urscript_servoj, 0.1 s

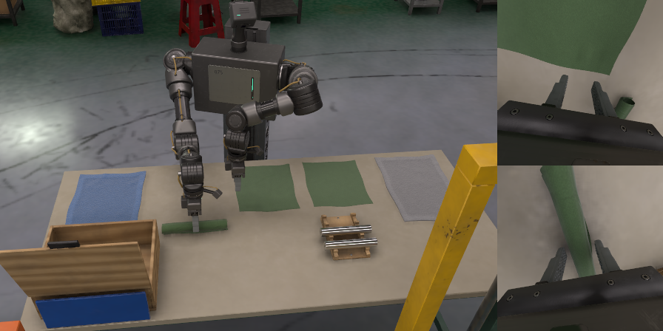R joints 52 -18 -16 62 4 -105 -88, 672 -7 25, 17 6 -98, 93 32 18, 50. L joints 111 12 -114 107 -66 14 112, 485 99 78, 0 0 -100, 95 32 0, 42. Torso joints 638. Base. Camera 1797 417 1259, -76 -16 -63, -22 98 1
servoj([0.9001, -0.3115, -0.2828, 1.0813, 0.0686, -1.8403, -1.5428]) # right
rq_move(139) # right
servoj([1.9429, 0.2164, -1.9938, 1.8723, -1.1433, 0.2467, 1.9583]) # left
rq_move(157) # left
set_torso([0.638])
set_base([0.000, 0.000, 0.0000])

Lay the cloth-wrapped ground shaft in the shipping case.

servoj([0.8963, -0.3101, -0.2823, 1.0783, 0.0673, -1.8327, -1.5429]) # right
